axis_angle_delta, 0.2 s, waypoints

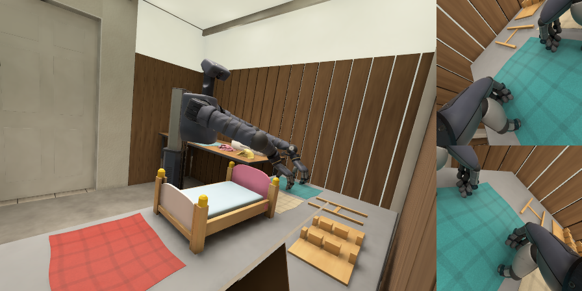R 577 18 16, 2 -2 -100, 94 -34 2, 44, tips 15 11 124, 21 69 126, 4 70 125, -12 70 122, -28 72 109. L 686 175 16, 2 -1 -100, -64 77 -2, 43, tips 15 -11 125, 21 -68 126, 4 -69 125, -12 -69 122, -28 -73 109. Base. Camera 376 -1168 390, -18 97 -16, 97 20 13

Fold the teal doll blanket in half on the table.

right position: 0.1 0.0 -0.1; rotation: -0.67 -0.64 -0.39 0.1; gripper: 3.8; thumb: 0.1 0.1 0.0; index: 0.0 -0.6 0.0; middle: 0.0 -0.5 0.0; ring: 0.0 -0.5 0.0; little: 0.0 -0.5 0.0
left position: 0.1 0.0 -0.2; rotation: -0.88 -0.38 -0.27 0.3; gripper: 2.4; thumb: 0.0 -0.7 0.0; index: 0.0 0.6 0.0; middle: 0.0 0.5 0.0; ring: 0.0 0.6 0.0; little: 0.0 0.5 0.0
base: 0.0 0.0 0.0
